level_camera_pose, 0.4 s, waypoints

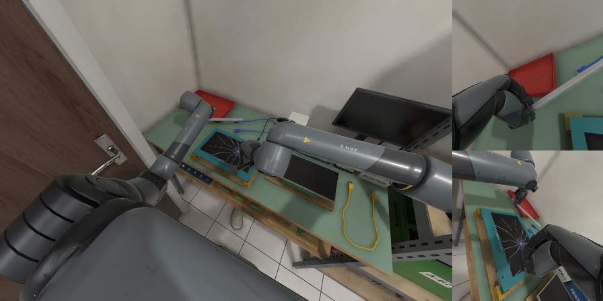R 73 471 326, -2 99 12, -14 -12 98, 11, tips 17 33 124, 25 60 124, 6 60 124, -13 40 66. L -116 527 647, 4 99 11, 0 11 -99, 9, tips 17 -33 123, 24 -58 125, 6 -59 124, -14 -43 57. Base. Camera 605, 0 78 62, 100 0 0
R518618332498599512486488598011t500500500i500500500m500500500r500500500 L471632412504599511500511401009t500500500i500500500m500500500r500500500 B500500500

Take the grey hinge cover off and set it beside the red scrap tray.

Ri500499500r500501500 L471645415503599513504512401000t502482494i499511496m500507497
